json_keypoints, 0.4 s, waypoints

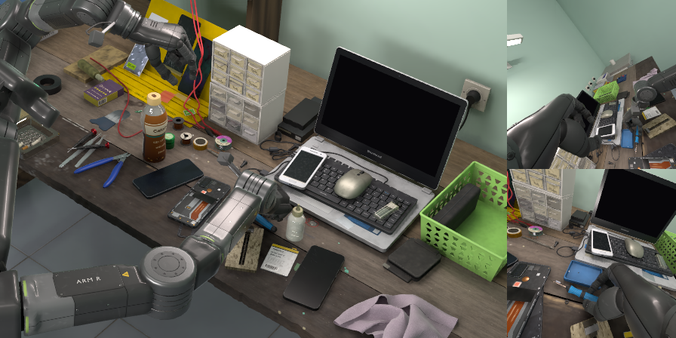R 630 203 15, -20 27 -94, 81 59 0, 2, tips 15 35 124, 16 60 125, 7 45 62, -10 43 56, -22 42 51. L 469 290 324, 41 -11 -91, -88 24 -42, 14, tips 15 -27 124, 15 -67 125, 6 -43 74, -10 -40 66, -21 -40 59. Camera 329 -1141 1264, 16 76 -63, 99 -15 7
{"right": {"points": [653.8, 170.4, 128.0, 621.0, 196.2, 15.0, 638.8, 209.3, 14.9], "thumb": [15.5, 35.4, 124.2], "index": [15.6, 59.6, 125.3], "middle": [6.6, 45.3, 62.5], "ring": [-10.3, 42.9, 55.7], "little": [-22.0, 42.1, 50.6]}, "left": {"points": [419.9, 303.2, 432.4, 453.9, 294.2, 316.4, 483.4, 286.2, 330.6], "thumb": [14.8, -26.5, 124.4], "index": [14.7, -67.2, 125.2], "middle": [6.2, -43.3, 73.9], "ring": [-10.2, -40.3, 65.7], "little": [-21.2, -39.6, 59.5]}}

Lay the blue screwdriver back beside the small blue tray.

{"right": {"points": [654.1, 170.4, 127.7, 620.5, 195.8, 14.7, 639.7, 209.8, 14.7], "thumb": [15.6, 33.5, 124.3], "index": [15.5, 61.1, 125.6], "middle": [6.6, 45.3, 62.3], "ring": [-10.7, 42.3, 56.3], "little": [-21.4, 41.6, 50.9]}, "left": {"points": [420.0, 303.2, 432.3, 454.0, 294.2, 316.4, 483.4, 286.2, 330.5], "thumb": [14.8, -26.1, 124.4], "index": [14.6, -67.3, 125.6], "middle": [5.7, -42.8, 73.6], "ring": [-10.3, -40.5, 65.2], "little": [-20.9, -39.6, 59.5]}}
